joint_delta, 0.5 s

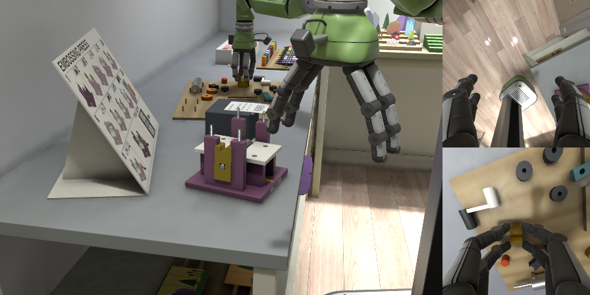R joints 52 21 19 52 143 113 23, 393 -591 846, 0 0 -100, 38 93 0, 17, tips 18 -17 147, 18 17 147, -18 17 147, -18 -17 147. L joints 41 -20 81 55 115 154 -150, 383 456 1019, 0 0 -100, 72 -70 0, 126, tips 18 74 147, 18 -74 147, -18 -74 147, -18 74 147. Torso joints 798. Base. Camera 548 1036 1229, -5 -93 -36, -100 5 0

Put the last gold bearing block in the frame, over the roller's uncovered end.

R500491519511485529485485t500504499i500496499m500494498r500507498 B500500500
